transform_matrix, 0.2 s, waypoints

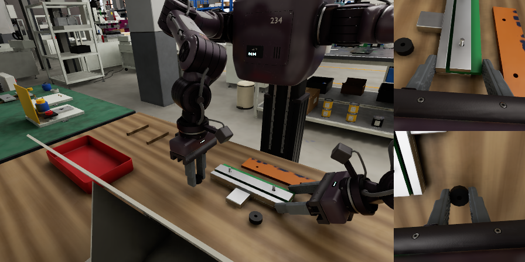R 556 49 892, 0 0 -100, 100 2 0, 25. L 470 243 870, 0 -85 -52, -100 0 0, 63. Base. Camera 894 366 1240, -67 -60 -43, -65 76 -5
right matrix: -0.018 1.000 0.000 0.556 1.000 0.018 -0.001 0.049 -0.001 0.000 -1.000 0.892; gripper: 0.025
left matrix: -0.003 -1.000 -0.004 0.470 -0.525 0.005 -0.851 0.243 0.851 0.000 -0.525 0.870; gripper: 0.063
base: 0.000 0.000 0.000

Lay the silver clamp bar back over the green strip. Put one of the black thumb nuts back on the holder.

right matrix: -0.257 0.966 0.001 0.530 0.966 0.257 -0.001 0.061 -0.001 0.001 -1.000 0.919; gripper: 0.012
left matrix: 0.000 -1.000 -0.005 0.470 -0.523 0.004 -0.853 0.243 0.853 0.002 -0.523 0.870; gripper: 0.048
base: 0.001 0.000 0.000
